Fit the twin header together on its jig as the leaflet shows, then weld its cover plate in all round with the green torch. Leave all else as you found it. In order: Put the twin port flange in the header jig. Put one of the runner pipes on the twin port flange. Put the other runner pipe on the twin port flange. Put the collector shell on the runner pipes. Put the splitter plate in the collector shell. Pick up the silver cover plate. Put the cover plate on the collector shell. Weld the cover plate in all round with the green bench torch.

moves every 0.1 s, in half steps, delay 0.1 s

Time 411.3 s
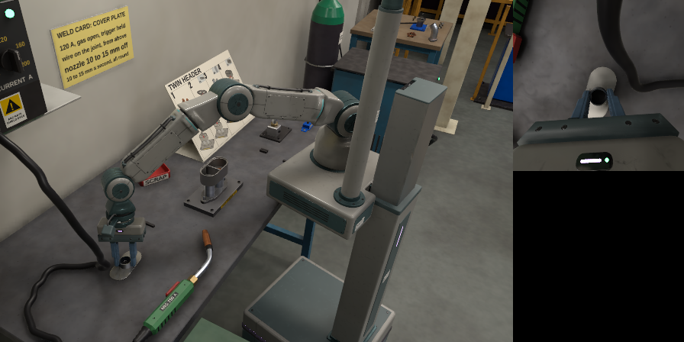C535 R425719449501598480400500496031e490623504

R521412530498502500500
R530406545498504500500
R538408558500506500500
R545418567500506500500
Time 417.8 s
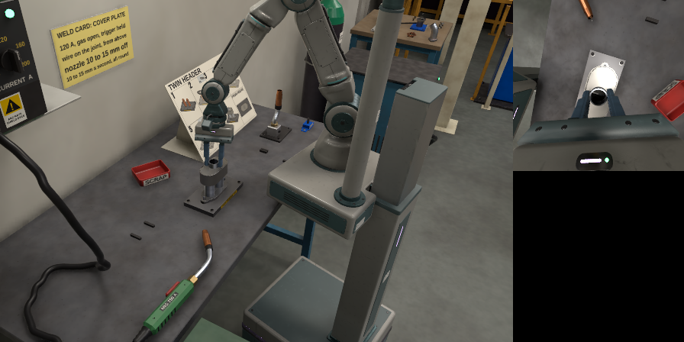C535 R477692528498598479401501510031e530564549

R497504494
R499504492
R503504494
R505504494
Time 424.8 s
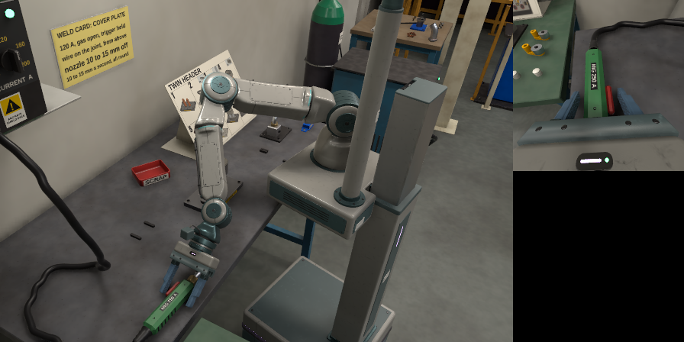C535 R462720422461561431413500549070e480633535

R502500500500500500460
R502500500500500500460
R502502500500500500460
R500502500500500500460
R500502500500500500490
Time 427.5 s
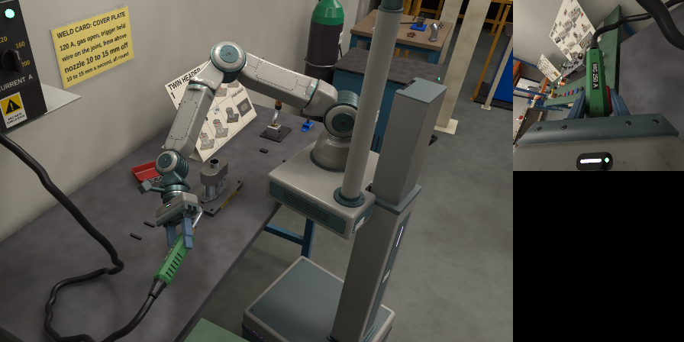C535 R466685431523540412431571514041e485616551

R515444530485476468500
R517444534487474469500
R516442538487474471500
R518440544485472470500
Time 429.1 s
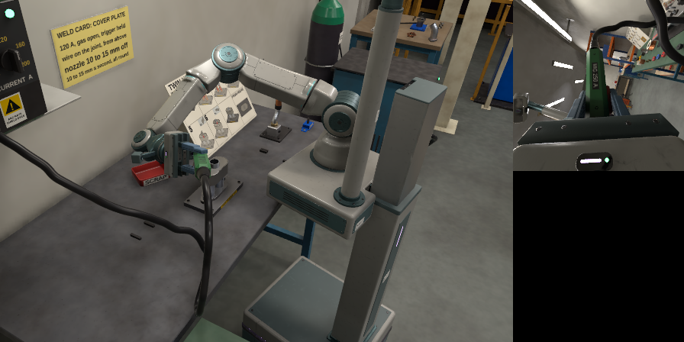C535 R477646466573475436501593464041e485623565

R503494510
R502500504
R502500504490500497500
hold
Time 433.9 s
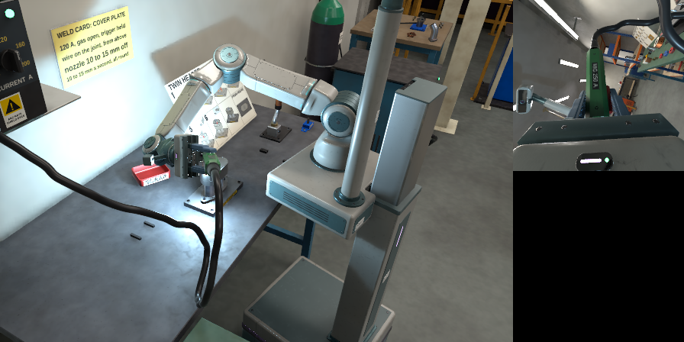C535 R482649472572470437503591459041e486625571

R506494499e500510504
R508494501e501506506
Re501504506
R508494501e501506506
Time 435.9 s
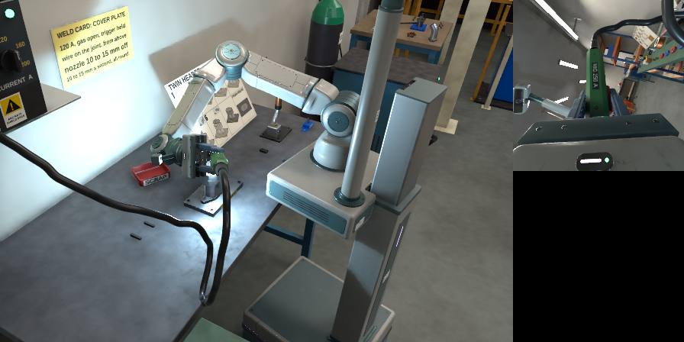C535 R487649472571470436502591459041e488623574

Re501504508
R506494505492498499500
R506494505e501504508
R506494505e503504510
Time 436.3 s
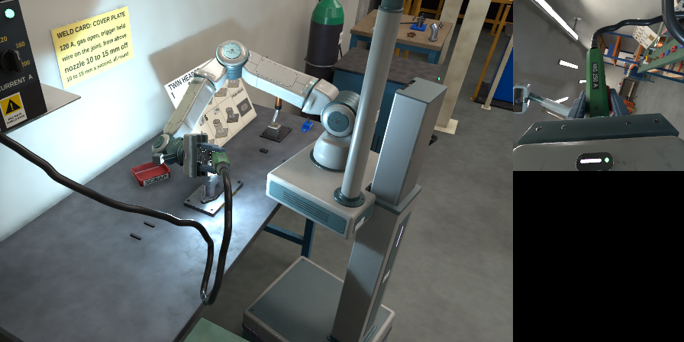C535 R488649473571470436502591459041e488623574

R506494505e503504510
R506494505492500497500e503504510
R505494507e503504510
R505494507e503506510
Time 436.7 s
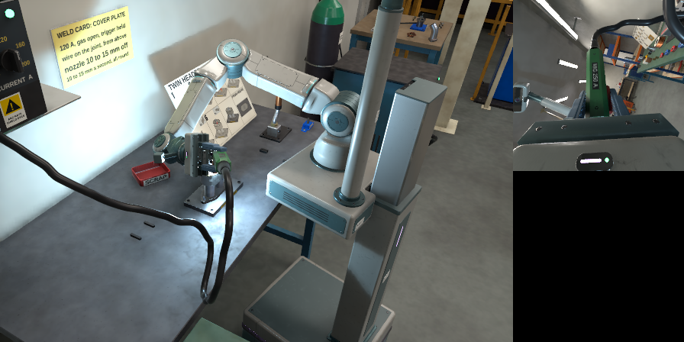C535 R488649474571470436501591459041e488623575

Re501508508
R504494504e501508508
R506494503e501506508
R514494499e501506508
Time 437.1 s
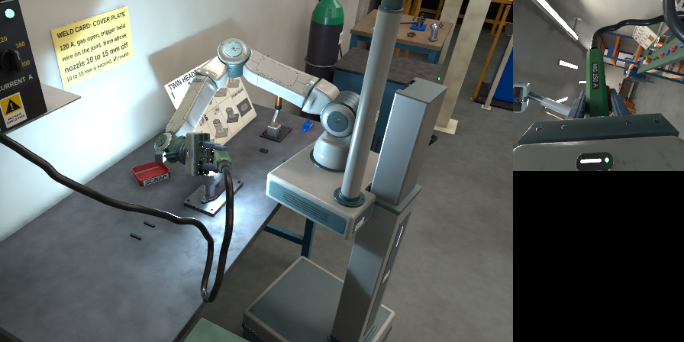C535 R489649474570470435501591459041e489622576

R521496496e501504506
R517494496e501504506
Re499506506
Re499508506
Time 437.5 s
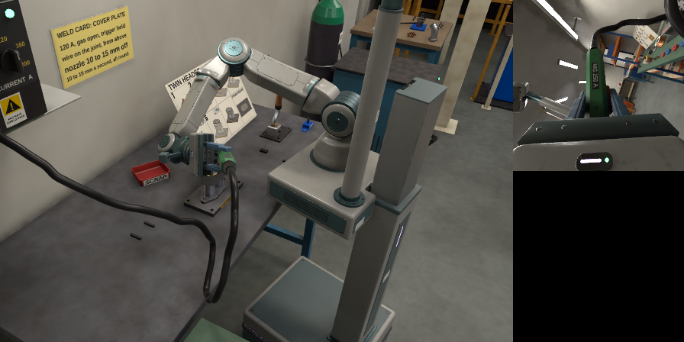C535 R491649474570470435501591459041e489622577

Re499508506
Re499508506
Re499508506
Re499508506
Re499508506
Re499508506
Re499508506
Re499508506
R502496502e499508506
R493496505e499510506
R487496511e499514508
R489496511e501508508
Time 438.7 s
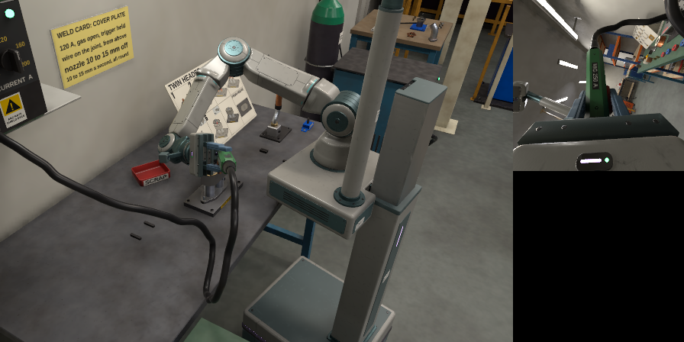C535 R491649474570470436501591459041e489622577

R495494508492500497500e503504510
R502494504e503506510
R504494504e503508512
R504494504492500499500e503508512
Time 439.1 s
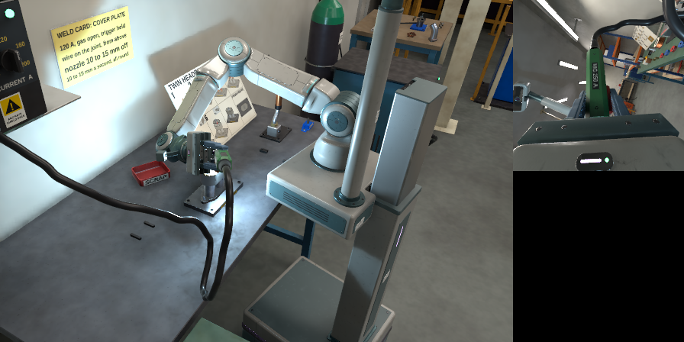C535 R489650476570470435501591459041e489622577

R502494504e503504510
R501494506e501508508
Re501506510
R504494504492500497500e503506510
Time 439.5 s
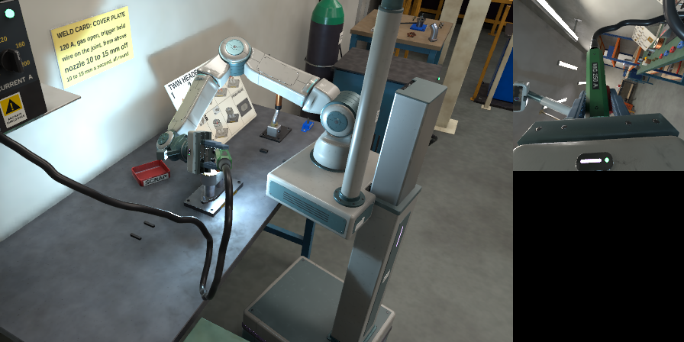C535 R489650476569470434500591459041e490622578

R504494504e503504510
R503494506e503504510
R501494506492500497500e503506510
R502496504e503508512
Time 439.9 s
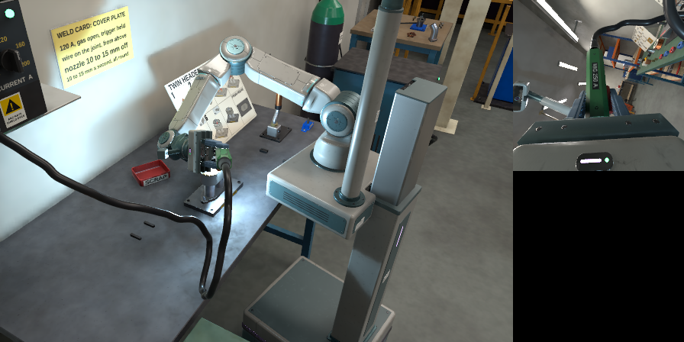C535 R489649477568470434500591459041e490621579

R504494504e503508512
R503494506492500499500e503506510
Re503506510
R501494506e503504510
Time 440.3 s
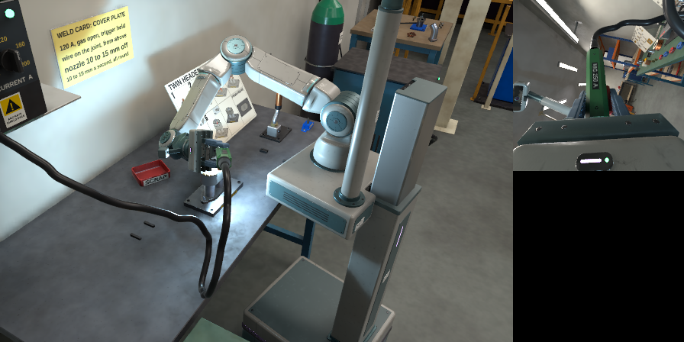C535 R489650478568470433499591459041e491621581

R501494506e503506512
R501494506492500497500e503506512
R504494504e503506510
R504494504e503506510
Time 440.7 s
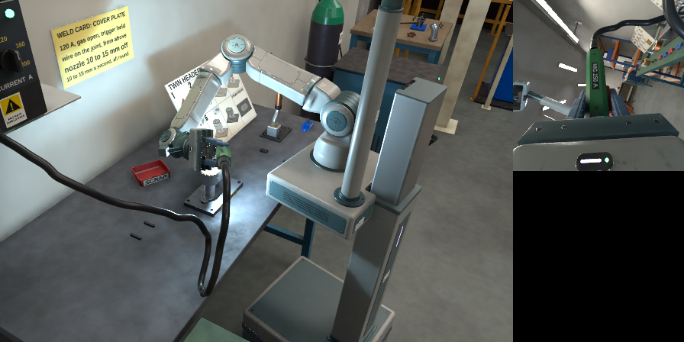C535 R489649479567470432499591459041e492621582

R504494504492500499500e503506510
R501494506e503508512
R501494506492500497500e503508512
R501494506492500497500e503506510
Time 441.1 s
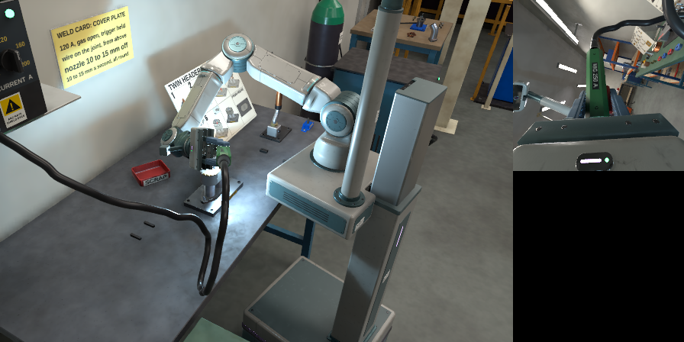C535 R489649480566470431498591459041e492621583

R504496504e503506510
R504494504492500499500e503506510
R501494506e503506510
R501494506e503506510
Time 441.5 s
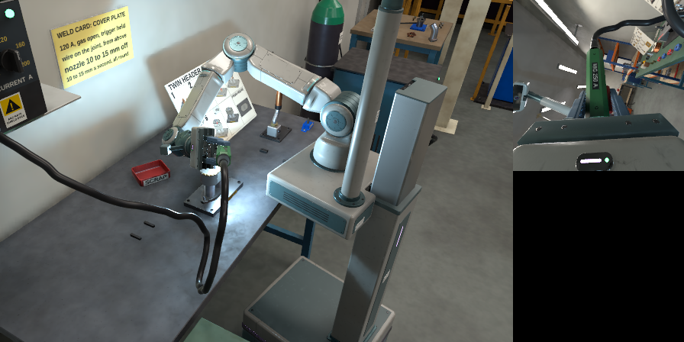C535 R490650481565470430498591459041e493620584

R502496504492500497500e503508512
R504494504e503506512
R503494506492500499500e505506515
R501494506492500499500e503506510
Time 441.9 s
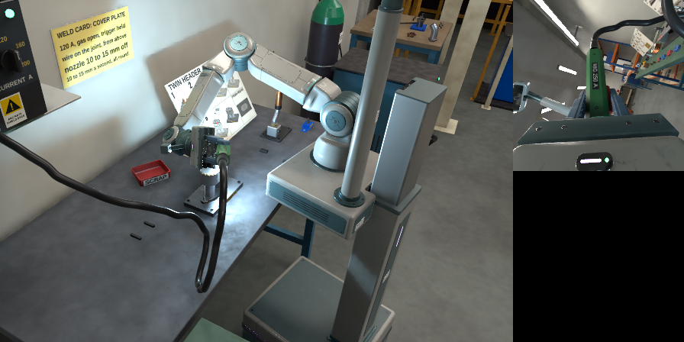C535 R490650482564470430498591459041e493620585

R501494506e503506510
R501494506e503506510
R503494506492500499500e503508510
Re503508510
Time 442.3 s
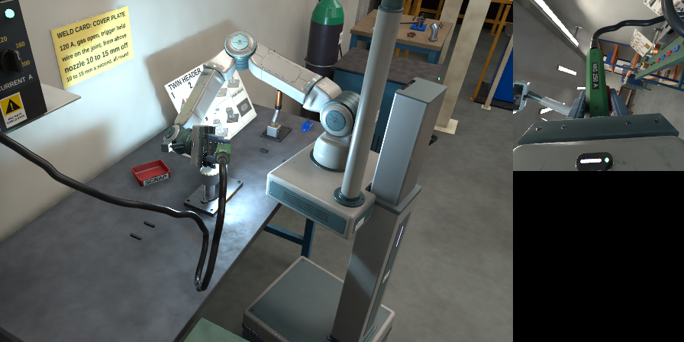C535 R489649483564470429497591459041e494620586

R502494504492500497500e503508512
R502496504492500497500e503508512
R501496506e503506510
R501494506492500499500e503506510
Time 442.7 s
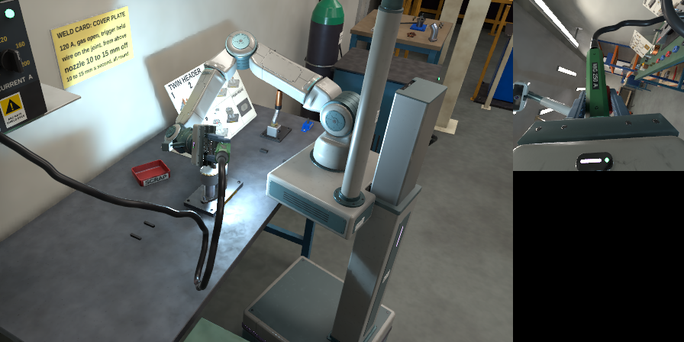C535 R489650484563470428497591459041e495620587

R502494504e503506510
R504494504492500499500e503506510
R504494504e503506510
R508494501e503506510
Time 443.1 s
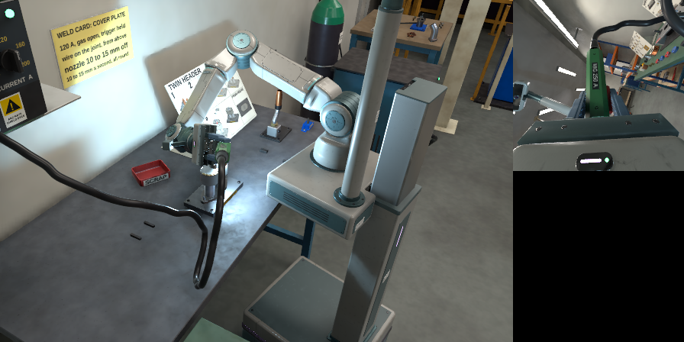C535 R490650485562470428496591459041e495619587

R516494498e501506508
R515494495e501506508
R508494499e501506508
Re501508506
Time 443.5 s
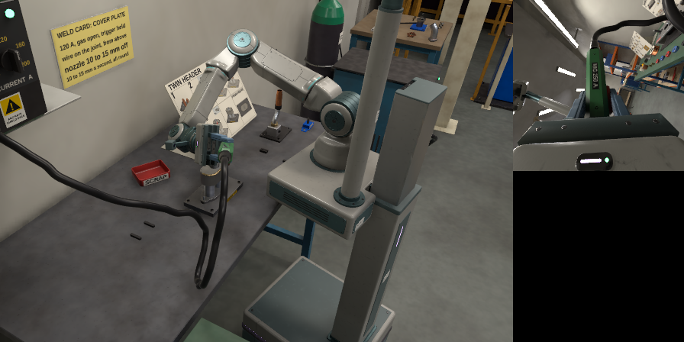C535 R492649484562470428496591459041e496619588

Re501508508
Re501508508
Re501508508
Re501508508
Re501508508
Re501508508
Re501508508
Re501508508
Re501508508
Re501508508
R495494506492500497500e501508508
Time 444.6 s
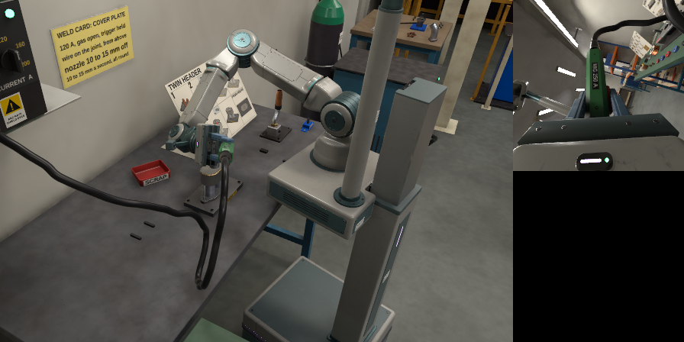C535 R492649484562470428496591459041e496619588

R487494511e501510510
R489494511492500497500e501510510
R495496508e501510510
R502496504e501508508
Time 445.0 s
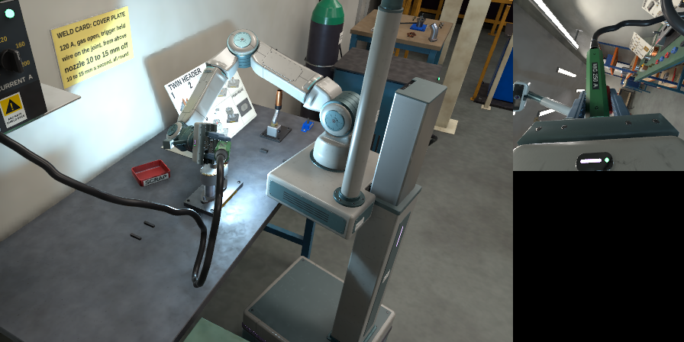C535 R489649486561470427496591459041e496619589

R502494504492500497500e501508508
R502494504e503506510
R501494506e503510512
R501494506e503510512
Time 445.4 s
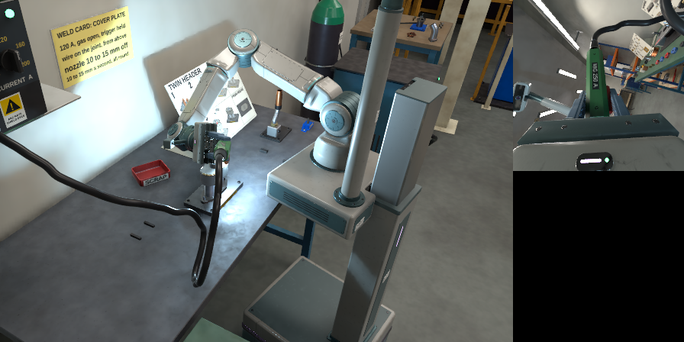C535 R489649486561469427497591459041e497619589

R501494506e501508508
R501494506492500497500e501508508
Re501508508
R501494506e501510508
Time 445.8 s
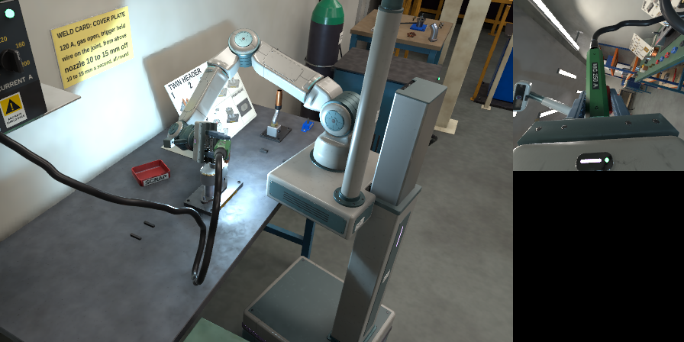C535 R489649487560469426497591459041e497619590

R501494506492498497500e501510508
R501494506e501510508
R501494506490500497500e501508508
R499494506e501508508
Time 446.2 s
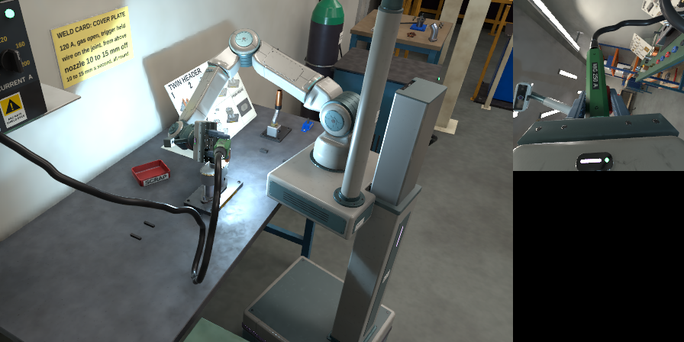C535 R489649488560469426498591459041e497619591

R499494506e501506508
R499494506e503508512
R499494506492500497500e503510512
R499494506e503512512
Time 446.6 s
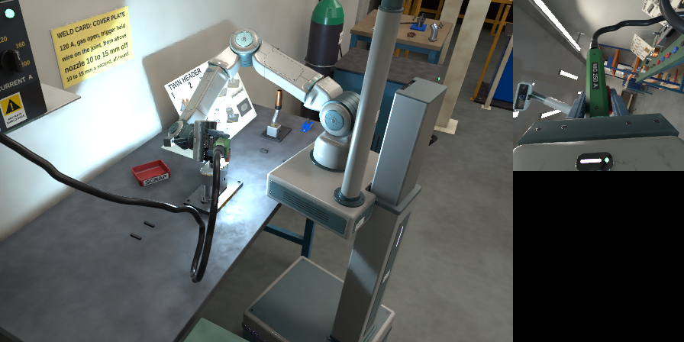C535 R489649490559468426498591459041e498619591

R499494506e503508510
R499494506e501508508
R497496506492500497500e501508508
R497496506e501508508
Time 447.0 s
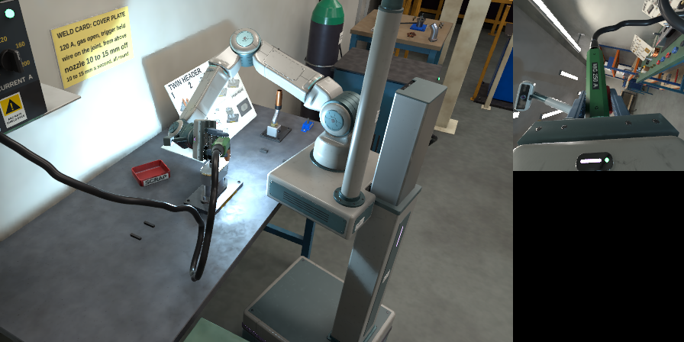C535 R488649491559468426498591459041e498619592

R497494506e503508510
R497492506e503508510
R497494506492500497500e501510508
R497494506e501510508
